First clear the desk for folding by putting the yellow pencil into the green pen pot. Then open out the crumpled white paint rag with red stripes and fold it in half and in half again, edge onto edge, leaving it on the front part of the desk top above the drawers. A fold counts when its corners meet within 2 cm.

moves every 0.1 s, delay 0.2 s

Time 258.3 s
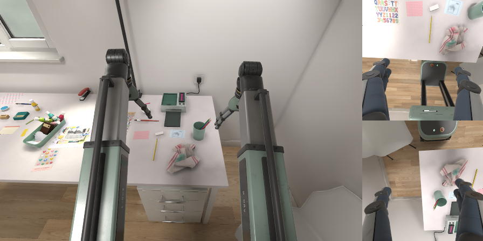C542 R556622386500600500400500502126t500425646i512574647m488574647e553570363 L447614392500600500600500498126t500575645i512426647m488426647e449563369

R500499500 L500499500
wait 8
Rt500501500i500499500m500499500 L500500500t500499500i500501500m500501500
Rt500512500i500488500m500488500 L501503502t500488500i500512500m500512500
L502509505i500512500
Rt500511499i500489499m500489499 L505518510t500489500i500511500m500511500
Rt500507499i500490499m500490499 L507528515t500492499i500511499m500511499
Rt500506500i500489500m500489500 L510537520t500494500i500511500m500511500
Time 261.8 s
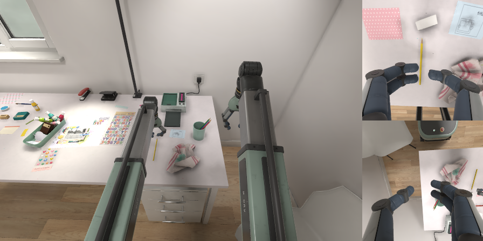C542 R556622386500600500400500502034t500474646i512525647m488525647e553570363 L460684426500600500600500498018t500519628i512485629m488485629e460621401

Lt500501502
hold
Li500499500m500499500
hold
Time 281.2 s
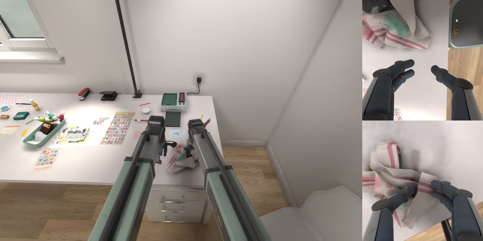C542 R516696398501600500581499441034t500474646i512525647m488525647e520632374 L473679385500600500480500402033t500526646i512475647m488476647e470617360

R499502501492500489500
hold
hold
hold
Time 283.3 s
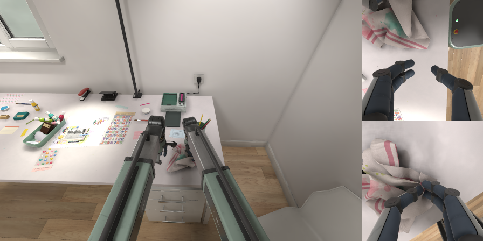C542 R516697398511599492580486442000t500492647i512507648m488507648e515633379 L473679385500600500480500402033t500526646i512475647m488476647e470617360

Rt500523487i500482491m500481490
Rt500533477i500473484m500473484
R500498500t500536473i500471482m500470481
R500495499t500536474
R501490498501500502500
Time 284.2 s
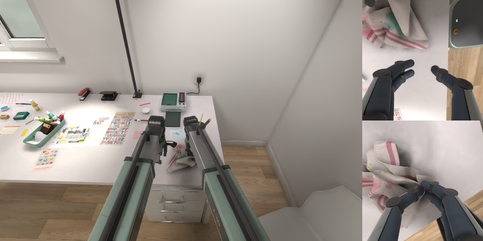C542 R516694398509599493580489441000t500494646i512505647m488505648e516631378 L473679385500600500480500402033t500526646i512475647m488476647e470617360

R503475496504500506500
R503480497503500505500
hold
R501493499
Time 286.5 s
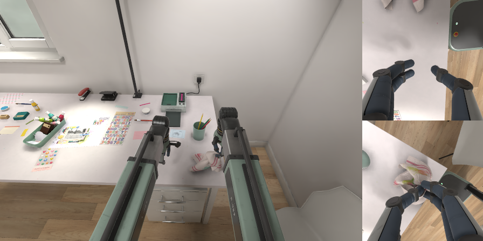C542 R546666381499600501548501412000t500494646i512505647m488505647e546606356 L479679385500600500483500402033t500526646i512475647m488476647e475617360

R526529488500508499500 L528500500500497500500
R518532492 L528499500500497500500
R512528495500503500500 L523499500500497500500
R507521497500502500500 L517499500
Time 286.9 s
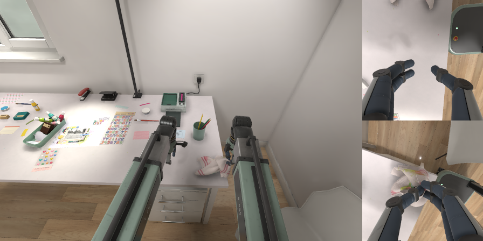C542 R558671376500600500536500407000t500494646i512505647m488505647e555612350 L485679384500600500486500401033t500526646i512475647m488476647e481617360

L510499500
R501505499
hold
hold
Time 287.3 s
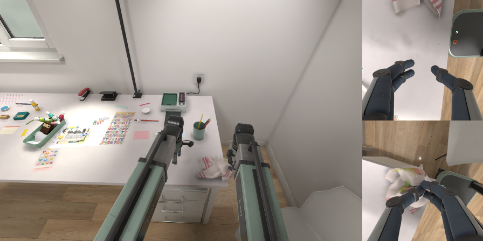C542 R562680374500600500533500406000t500495646i512505647m488505647e558618349 L492679385499600500488500401033t500526646i512475647m488476647e486617360

hold
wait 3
L506501498500498500500
L513502496500497500500
L526505491500494500500
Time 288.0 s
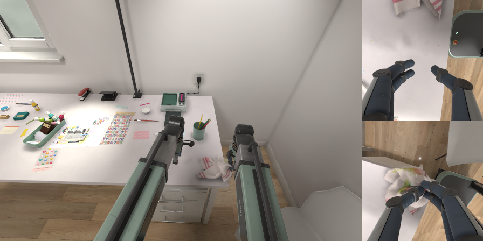C542 R562681374500600500533500405000t500495646i512505647m488505647e558618349 L493679385500600500489500401033t500526646i512475647m488476647e487617360

L537507487500491500500
L548509483500488500500
L553509482500487499500
L554510481500487499500
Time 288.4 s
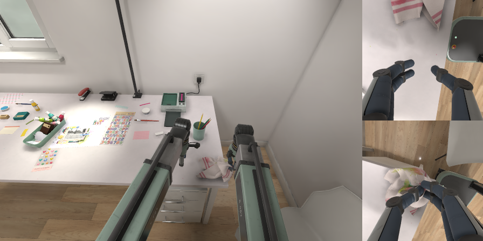C542 R562681374500600500533500405000t500495646i512505647m488505647e558618349 L500681382500600500494500400033t500526646i512475647m488476647e492618359

L551509482500488499500
L541508485500490500500
L530505489500493500500
L518503494
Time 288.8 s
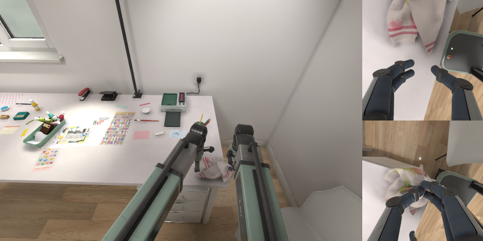C542 R562681374500600500533500405000t500495646i512505647m488505647e558618349 L517684377500600500508500400033t500526646i512475647m488476647e506621354

hold
L503500499500499499500
hold
hold
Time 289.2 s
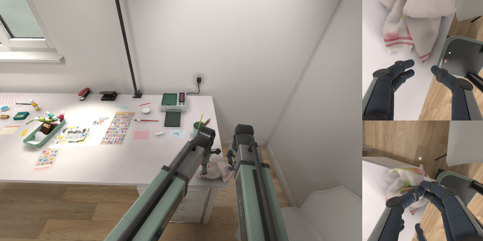C542 R562681374500600500533500405000t500495646i512505647m488505647e558618349 L525686374500600500514500401033t500526646i512475647m488476647e512622352

hold
L500504500
L501509499
L502518499
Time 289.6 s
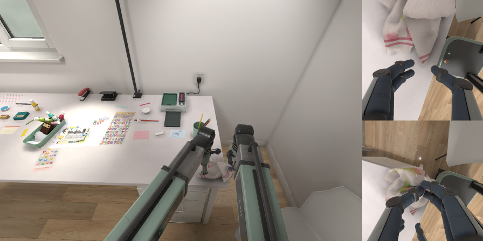C542 R562681374500600500533500405000t500495646i512505647m488505647e558618349 L525686374500600500515500401033t500526646i512475647m488476647e512622352

L502525498
L502528498
L502527498501500500500
L501523499
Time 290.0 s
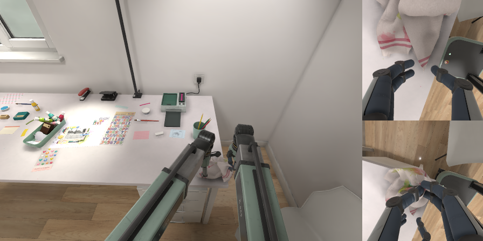C542 R562681374500600500533500405000t500495646i512505647m488505647e558618349 L525692374500600500515500401033t500526646i512475647m488476647e513626352

L500519499
L499514500
L500510500
hold
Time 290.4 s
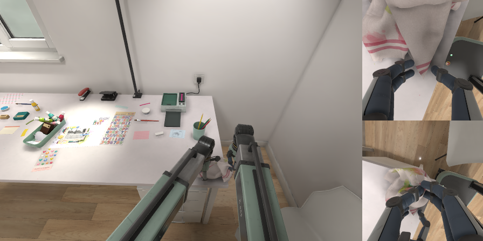C542 R562681374500600500533500405000t500495646i512505647m488505647e558618349 L526699373500600501515501401033t500526646i512475647m488476647e513633352

hold
hold
Lt500494500i500505500m500505500
hold
Lm500505500
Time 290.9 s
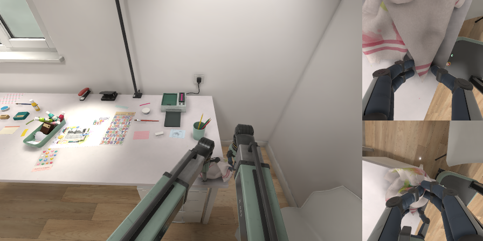C542 R562681374500600500533500405000t500495646i512505647m488505647e558618349 L526701373500600501515501401033t500526646i512475647m488476647e513635352

Lt500494500i500505500m500506500
Lt500494500i500505500m500505500
Lt500494500i500505500m500505500
Lt500494500i500505500m500506500
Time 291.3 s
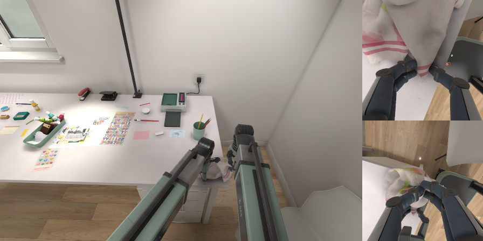C542 R562681374500600500533500405000t500495646i512505647m488505647e558619349 L526701373500600501515501401021t500520646i512481647m488482647e513635352

Lt500494500i500505500m500506500
Lt500494500i500505500m500506500
Lt500494500i500505500m500506500
Lt500494500i500505500m500506500
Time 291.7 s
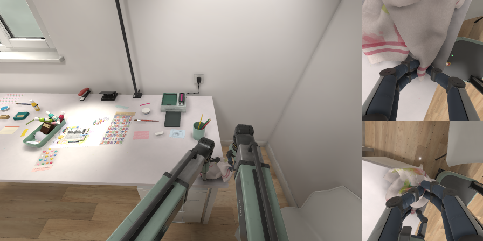C542 R562681374500600500533500405000t500495646i512505647m488505647e558619349 L526701373500600501515501401009t500513646i512486647m488488647e513635352

Lt500494500i500505500m500506500
Lt500494499i500505500m500506499
Lt500494499i500505500m500506499
L499501501t500494499i500505500
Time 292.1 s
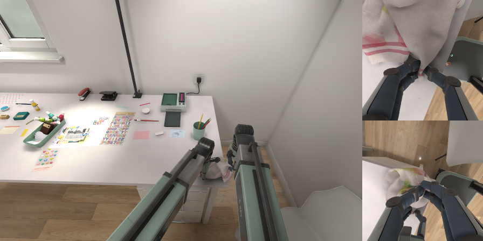C542 R562681374500600500533500405000t500495646i512505647m488505647e558619349 L526701373500600501515501401000t500507646i512492647m488494647e513635352

Lt500498499i500506500
Lt500497499i500502499m500503499
Lt500484492i500512494m500513494
Lt500471482i500521488m500522487
Lt500464474i500528483m500529482
L499500500
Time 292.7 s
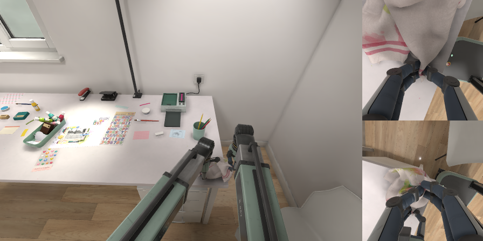C542 R562681374500600500533500405000t500495646i512505647m488505647e558619349 L526701374500600501515501401000t500506646i512495647m488496648e513635352

L499495499t500467476
L500489499
L500479500
L500472500
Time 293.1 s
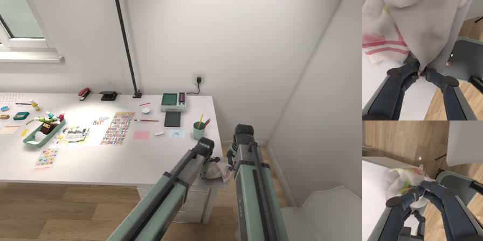C542 R562681374500600500533500405000t500495646i512505647m488505647e558618349 L526701373500600501515501401000t500503645i512496646m488497647e513635352

L500472500
L499476500
L500485500
hold
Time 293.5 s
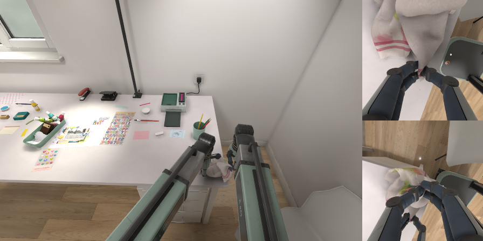C542 R562681374500600500533500405000t500495646i512505647m488505647e558618349 L526693373500600501515501401000t500503645i512496646m488497647e513629351

L500497500
hold
hold
R493497501 L493498502
R485494502500499500500 L484497503500501500500
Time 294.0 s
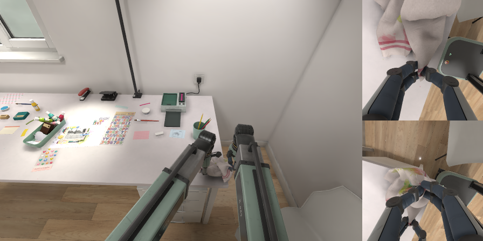C542 R562681374500600500533500405000t500495646i512505647m488505647e558618349 L526690373500600501515501401000t500503645i512496646m488497647e513626351

R471488504500498500500 L469496506500502500500
R459483506500496500500 L456495508499504500500
R449479508500496500500 L446494511499505500500
R443478509500495500500 L441494512499505500500
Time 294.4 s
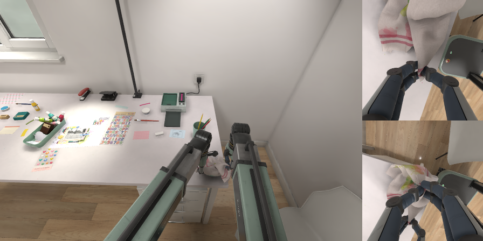C542 R556679375500600500534500406000t500495646i512505647m488505647e555617350 L520689374500600501514501401000t500503645i512496646m488497647e509626352

R440478510500495500500 L437495512500505501500
R438481509500494500500 L435496512500505501500
R437485510500494500500 L433498511500505501500
R437490510500494501500 L433500511500505500500
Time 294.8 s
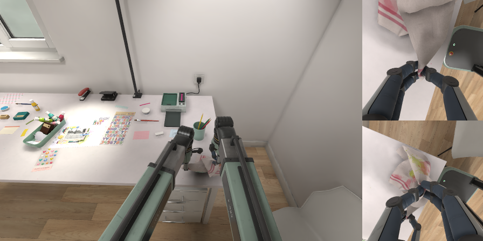C542 R541673377500600500538500408000t500495646i512505647m488505647e541612352 L504688378500600500509500400000t500503645i512496646m488497647e495624354

R438494510500494501500 L433502511500505500500t500468477
R439496510500494501500 L434504511500504500500
R441497509500494500500 L437504510500504501500
R444497509500494500500 L441503509500504501500
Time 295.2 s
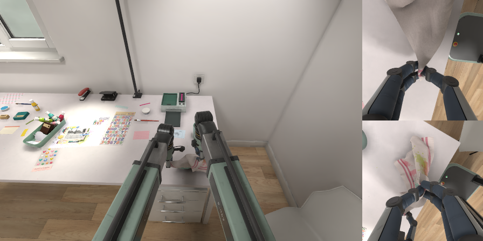C542 R519669381500600500545500411000t500495646i512505647m488505648e525609356 L480688382501600500503500400000t500503645i512496646m488497647e478624357

R455497507 L452502507
R467498506500497501500 L464502505500503500500
R480498503500498501500 L479501503
hold
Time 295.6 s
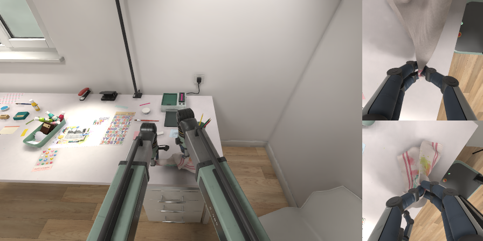C542 R502669383501600500550500413000t500495646i512505647m488505648e511609359 L462689384500600500499500400000t500503645i512496646m488497647e463625360

L497499501500500501500
L499499500
hold
hold
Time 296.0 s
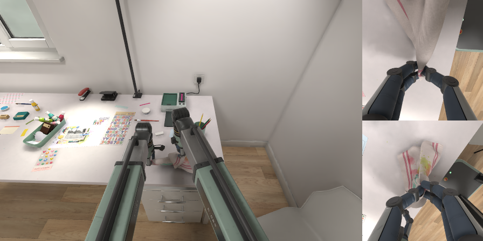C542 R498668384500600500551500414000t500495646i512505647m488505647e507608360 L458690385500600500498500400000t500503645i512496646m488497647e458626360

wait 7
Rt500530480i500475486m500475485
R501496500t500525485i500480490m500479489
R502492500t500520489i500483492m500483492
R504487500t500518490i500485493m500485492
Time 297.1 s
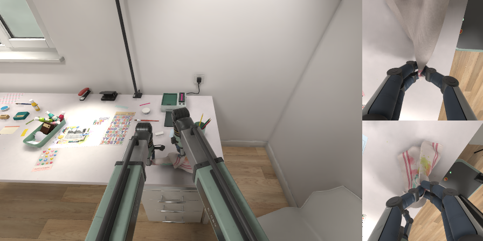C542 R498668384500600500551500414000t500495646i512505647m488505647e507608360 L458690385500600500498500400000t500503645i512496646m488497647e458626360

R505483499t500516492i500487494m500486494
R506480499t500515493i500488495m500487494
R506478500t500514493i500489495m500488494
R506477500t500513494m500489495
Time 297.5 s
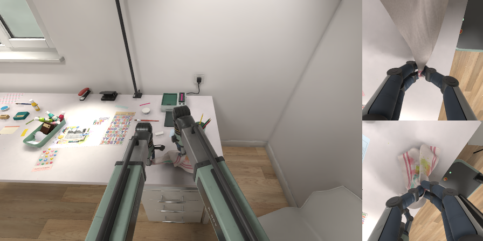C542 R499665384500600500551500414000t500495646i512505647m488505648e507606360 L458690385500600500498500400000t500503645i512496646m488497647e458625360

R506478500i500490495
R506481500t500512494
R505484499
R504489500m500490495
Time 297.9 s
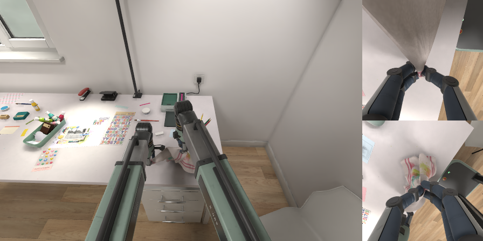C542 R501659384500600500551500414000t500494646i512505647m488505648e509600360 L458689385500600500498500400000t500503645i512496646m488497647e458625360

R503493500i500491496
Rt500512494
hold
hold
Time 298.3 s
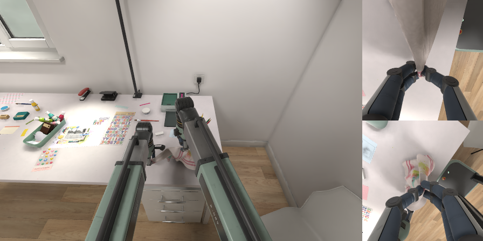C542 R502655384500600500551500414000t500494647i512505647m488506648e510598360 L459689385500600500498500400000t500503645i512496646m488497647e459625360

hold
hold
hold
hold
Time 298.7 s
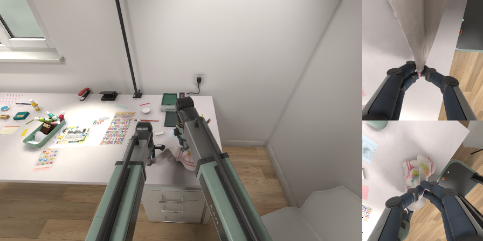C542 R502655384500600500551500414000t500493647i512505647m488505648e510598360 L459689385500600500498500400000t500503645i512496646m488497647e459625360

hold
Rt500511495i500492496m500492496
Rt500510496i500493497m500493497
Rt500509496i500494497
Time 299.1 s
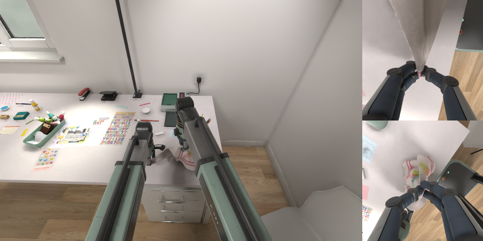C542 R502655384500600500551500414000t500493647i512505647m488505648e510597360 L459689385500600500498500400000t500503645i512496646m488497647e459625360

Rt500508497i500495498
R501497500m500494498
R501496500t500507497m500495498
R502494500
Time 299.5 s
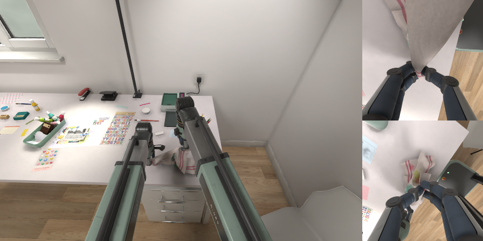C542 R502655384500600500551500414000t500494647i512505647m488505648e510597360 L458690385500600500498500400000t500503645i512496646m488497647e458625360

R503492500t500506497
R504492499i500496498
R503493499
hold
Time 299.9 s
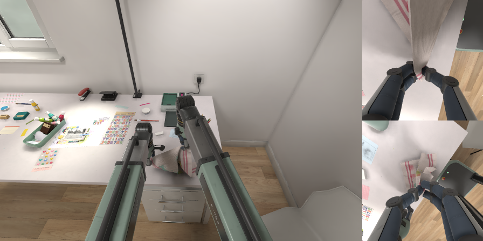C542 R503653384500600500551500414000t500494647i512505647m488505648e510596360 L458690385500600500498500400000t500503645i512496646m488497647e458626360

R501497500
hold
hold
hold
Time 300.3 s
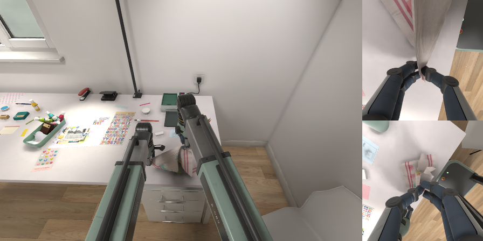C542 R503652384500600500551500414000t500493646i512505647m488505648e511595360 L458690385500600500498500400000t500503645i512496646m488497647e458625360

hold
hold
Rt500509496i500494497m500493497
Rt500519490i500486493m500485493
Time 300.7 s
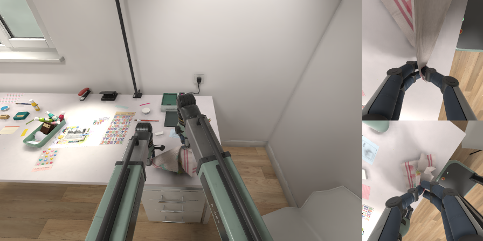C542 R503652384500600500551500414000t500493646i512505647m488505648e511595360 L458690385500600500498500400000t500503645i512496646m488497647e458625360

Rt500530481i500477487m500477486
R501499501t500535474i500472483m500472482 L500498501
R501499504t500534475 L499492504
R502498508500499500500 L497482508
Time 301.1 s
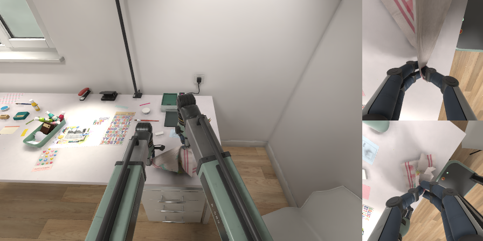C542 R503652384500600500551500414000t500495646i512503646m488504647e511595360 L458690385500600500498500400000t500503645i512496646m488497647e458625360

R502497516500498500500 L494465516
R503497524500497500500 L492448525
R503497530500497500500 L491435531
R503496534500497500500t500532477 L490428534
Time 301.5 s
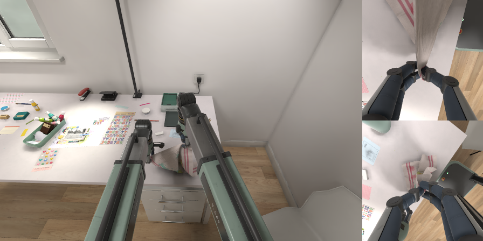C542 R504652386500600500552500415000t500497645i512502646m488504647e511595362 L458685387500600500498500400000t500503645i512496646m488497647e458622362

R503493536500497500500 L489426536
R504487538500497500500 L489426539
R503475542501497500500i500476485 L489428543
R502463546501497500500 L488431547
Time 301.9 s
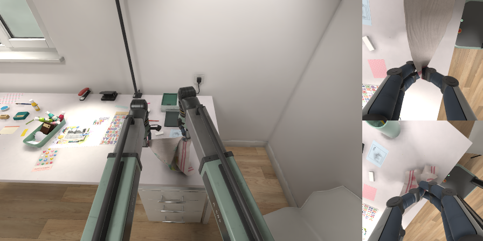C542 R505650396500600500555500416000t500497645i512501646m488504647e511593372 L454664397500600500498500400000t500503645i512496646m488497647e455604373

R501450551502497500500 L488433552
R501445554504497501500 L488437555501500500500
R500449555511497502500 L489446556507500500500
R499460554519498504500 L490459554513500500500
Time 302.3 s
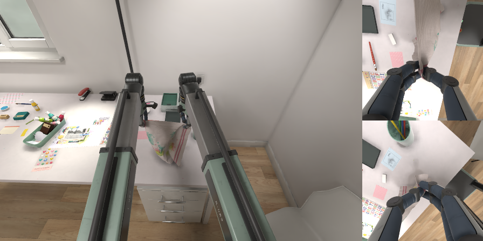C542 R505643408500600500557500418000t500497645i512501646m488504647e511585386 L451644410500600499498499400000t500503645i512496646m488497647e452586388

R497474553524499504500 L492474553520500501500
R497486551525499504500 L493486551523500501500
R496497543521500503500 L494497543520500501500
R496506530515500502500 L495506530514500501500
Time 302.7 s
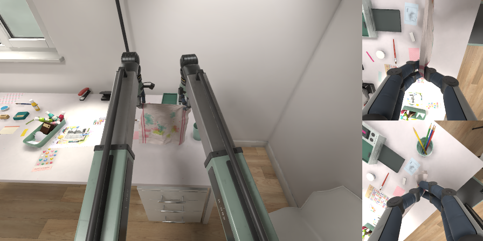C542 R505628426497599512559512420000t500497645i512501646m488504647e512573395 L447628428500600507498507400000t500503645i512496646m488497647e449573400

R496516506503500500500 L496516506502500500500
R497525482492500497500 L496525482491500499500
R498535462482500495500 L497535462485500499500
R498541450479500494500 L498541450485500499500
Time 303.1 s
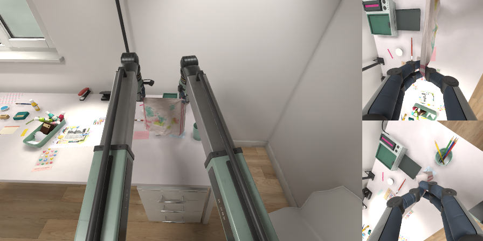C542 R503627440494594533559530425000t500497645i512501646m488504647e512576396 L445627441499596526498526404000t500503645i512496646m488497647e448575401

R498544443484500496500 L498544442
R499546439 L498546439496500499500
R499547438498500499500 L499546437500500499500
R499547438 L499547438502500500500
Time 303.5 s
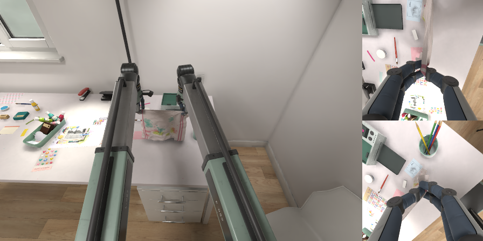C542 R503638428499599516560514421000t500497645i512501646m488504647e509585393 L445638430500599513498513401000t500503645i512496646m488497647e447585396

R499548439502500500500 L498547439502500500500
R499548441 L498548441502500500500
R499550443502500500500 L498549443502500500500
R499551445 L499550445
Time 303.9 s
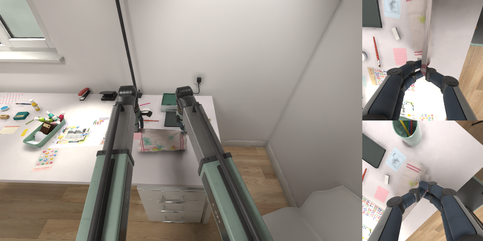C542 R502656406500599513560511421000t500497645i512501646m488504647e509598374 L444656408500599513498513401000t500503645i512496646m488497647e447598375

R499551447502500500500 L499551446501500500500
R499551448 L499551448501500500500
R499550449 L498550448501500500500
R499549449501500500500 L498549449
